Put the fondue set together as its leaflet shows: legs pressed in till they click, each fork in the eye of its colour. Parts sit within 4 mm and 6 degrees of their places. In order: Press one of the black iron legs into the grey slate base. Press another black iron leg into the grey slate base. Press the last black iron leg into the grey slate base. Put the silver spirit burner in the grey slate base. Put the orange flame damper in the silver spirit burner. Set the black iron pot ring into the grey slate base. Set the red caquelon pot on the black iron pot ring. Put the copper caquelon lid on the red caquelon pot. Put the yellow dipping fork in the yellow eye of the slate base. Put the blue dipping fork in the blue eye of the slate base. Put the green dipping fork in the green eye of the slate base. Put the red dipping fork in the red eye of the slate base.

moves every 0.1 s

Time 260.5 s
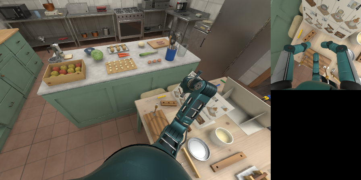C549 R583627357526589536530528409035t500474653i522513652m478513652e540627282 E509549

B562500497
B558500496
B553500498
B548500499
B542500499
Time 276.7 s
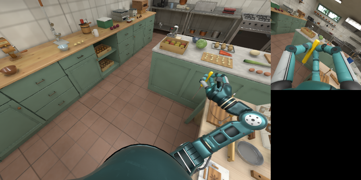C549 R598588348522502598598501478007t500479652i506504647m493504647e555626266 E509549

B427495563
B429495561
B430495559
B432496557
B434496554
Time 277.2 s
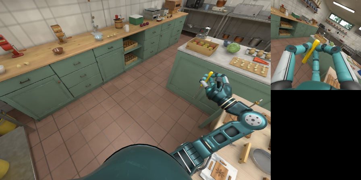C549 R598588348522502598598501478007t500479652i506504647m493504647e555626266 E509549

R501500499 B437496552
B439497551
B442497547
B445497545
B447498543
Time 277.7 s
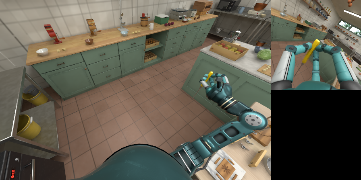C549 R598588348522502598598501478007t500479652i506504647m493504647e555627266 E509549

B451498538
R501500500 B454498537
B458499534
R501501501 B461499530
B465499528
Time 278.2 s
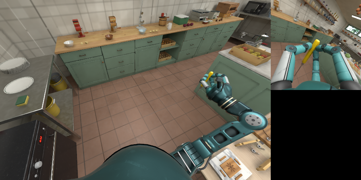C549 R598588347522502598598501478007t500479652i506504647m493504647e555627266 E509549

B469499525
B472500521
B476500517
R501500500 B481500515
B485500513
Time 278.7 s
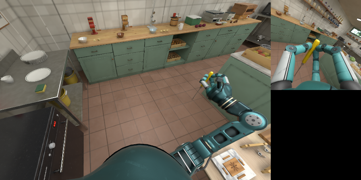C549 R598588347522502598598501478007t500479652i506504647m493504647e555627267 E509549

B489500510
B493500507
hold
B497500504
B493500506
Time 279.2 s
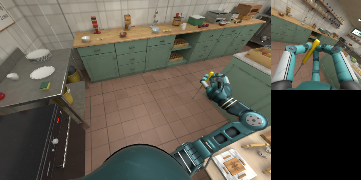C549 R598588347522502598598501478007t500479652i506504647m493504647e555626266 E509549

R500500500 B487500509
B481500510
B476500511
B470500513
B465500516
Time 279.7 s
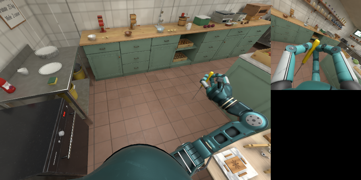C549 R598588347522502598598501478007t500479652i506504647m493504647e555626266 E509549

B460500519
B456499522
R499499499 B451499526
B446499527
B442499529
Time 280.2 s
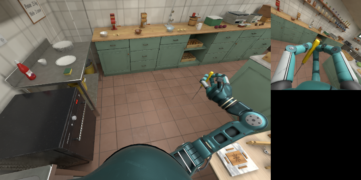C549 R598588347522502598598501478007t500479652i506504647m493504647e555626266 E509549

B439498532
B436498534
B433498534
B430498536
B428497538
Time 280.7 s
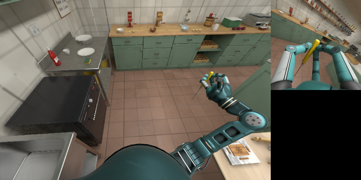C549 R598588347522502598598501478007t500479652i506504647m493504647e555626266 E509549

B425497538
B424497538
B424497538
B424497539
B424497538
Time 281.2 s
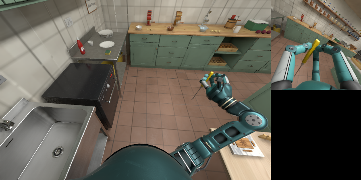C549 R598588347522502598598501478007t500479652i506504647m493504647e555626266 E509549

B424497538
B425497538
R500500500 B426497537
B427497537
B430498535
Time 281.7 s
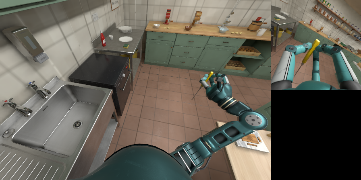C549 R598588348522502598598501478007t500479652i506504647m493504647e555626267 E509549

B432498534
B436498533
B439498532
B443498529
B446498527
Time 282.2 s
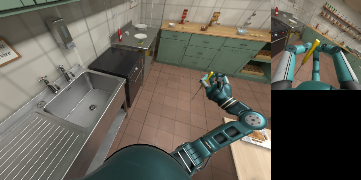C549 R598588348522502598598501478007t500479652i506504647m493504647e555627267 E509549

B450499524
B455499521
R501500500 B461499520
B465499518
R501501502 B470499514
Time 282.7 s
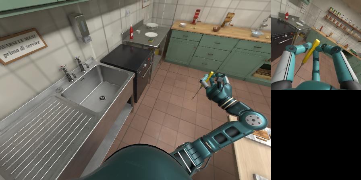C549 R598588348522502598598501478007t500479652i506504647m493504647e554626265 E509549

B475499511
B481500508
B487500505
B492500504
hold
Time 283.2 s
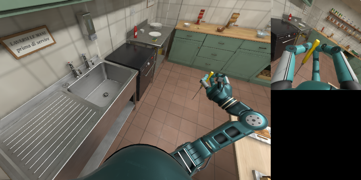C549 R598588347522502598598501478007t500479652i506504647m493504647e555626267 E509549

hold
hold
R500500500
hold
hold
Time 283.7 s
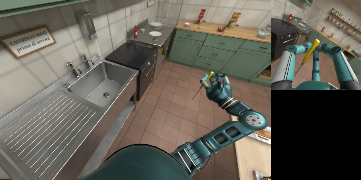C549 R598588347522502598598501478007t500479652i506504647m493504647e555626266 E509549

hold
hold
R499495501
R499491501
R499492500
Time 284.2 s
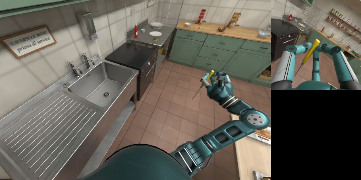C549 R598586347522502598598501478007t500479652i506504647m493504647e555626266 E509549

hold
R500500500
hold
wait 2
B498500501
B491500504
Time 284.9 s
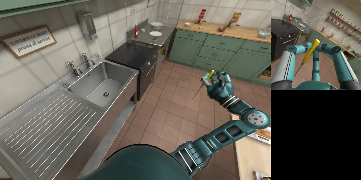C549 R598586347522502598598501478007t500479652i506504647m493504647e555625266 E509549

B481500508
B470500511
B460500514
B451499518
B444499522
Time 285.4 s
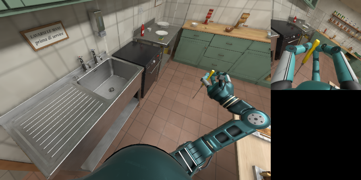C549 R598586347522502598598501478007t500479652i506504647m493504647e555625266 E509549

R499499499 B439499524
B435499526
B432498529
B429498530
B429498529
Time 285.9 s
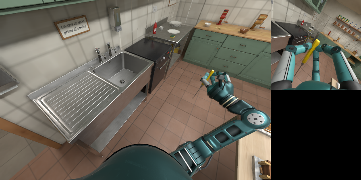C549 R598585348522502598598501478007t500479652i506504647m493504647e555625266 E509549

B432499527
B437499526
B441499525
B447499523
B456499519
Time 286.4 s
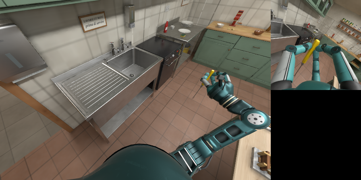C549 R598585348522502598598501478007t500479652i506504647m493504647e556625269 E509549

R501501501 B465499515
B474500510
B484500505
R501501503
B496500505
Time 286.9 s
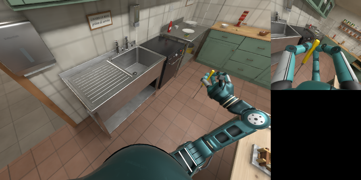C549 R598585348522502598598501478007t500479652i506504647m493504647e556625267 E509549

B491500509
B483500514
B477499518
B470499523
R499498497 B464499526
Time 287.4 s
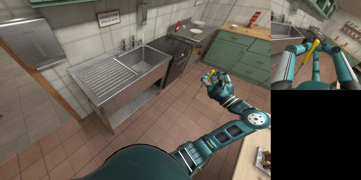C549 R598585347521502598598501478007t500479652i506504647m493504647e556625268 E509549

R499500500 B458499529
B453498535
B449498539
B444498542
B440498545
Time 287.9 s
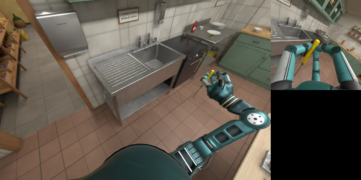C549 R598585347522502598598501478007t500479652i506504647m493504647e557625268 E509549

B435497549
B432497552
R500500499 B430496553
B428496555
R500500501 B426496556
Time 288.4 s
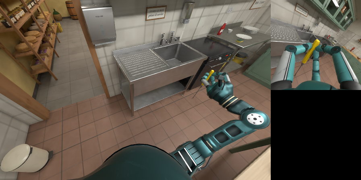C549 R598586348522502598598501478007t500479652i506504647m493504647e557625269 E509549

B425496555
B425496557
R501500499 B424496557
B425496556
B426496555
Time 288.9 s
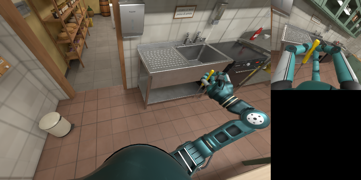C549 R598585348522502598598501478007t500479652i506504647m493504647e557625269 E509549

B429496554
B431496552
B434496549
B437497546
R501500500 B442497543
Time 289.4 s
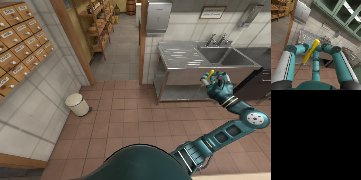C549 R598585348522502598598501478007t500479652i506504647m493504647e557626269 E509549

B446497540
B451498536
R501501502 B456498531
B461498528
B467498523
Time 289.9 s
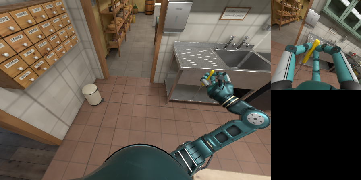C549 R598585348522502598598501478007t500479652i506504647m493504647e556625268 E509549

B473499517
R501501501 B480499512
R502501501 B486499507
B493499504
B496499502
